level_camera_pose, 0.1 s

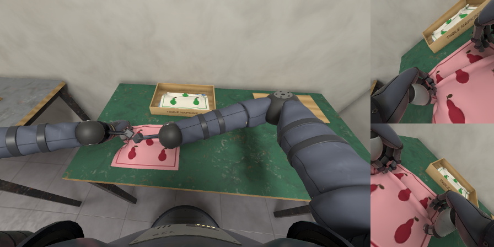R -68 520 312, -1 100 0, -11 0 99, 45, tips 15 17 124, 21 76 126, 4 77 125, -13 77 122, -28 79 109. L -251 523 323, 2 100 -1, -5 -1 -100, 0, tips 20 -50 119, 21 -62 124, 5 -40 121, -13 -49 122, -28 -51 109. Base. Head 0 52. Camera 557, 0 79 61, 100 0 0
R483630328499600500489500599045t500500500i500500500m500500500r500500500l500500500 L437631331502600499495499400000t500500500i500500500m500500500r500500500l500500500 B500500500 E500500

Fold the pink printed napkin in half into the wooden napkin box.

R483632328499600500489500599045 L437632331t498488493i500512496m500500499
